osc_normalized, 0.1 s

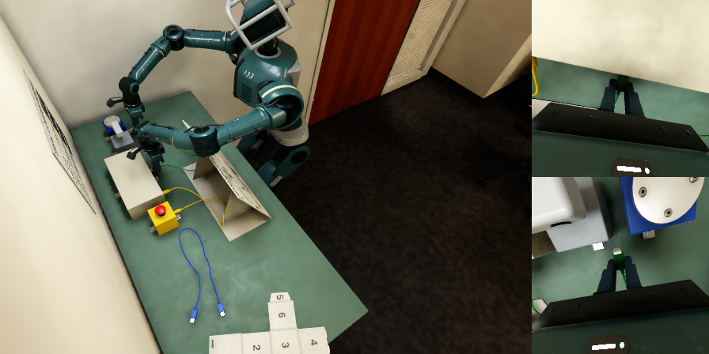R 593 -133 74, 12 4 -99, 26 -96 -1, 16. L 534 112 48, 1 -1 -100, 26 -97 1, 16. Base. Camera 427 1046 1089, -24 -57 -79, -95 32 6

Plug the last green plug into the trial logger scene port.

[0.000, 0.000, 0.000, 0.000, 0.000, 0.000, 1.00, 0.010, 0.007, -0.006, 0.008, 0.011, -0.014, 1.00, 0.000, 0.000, 0.000]
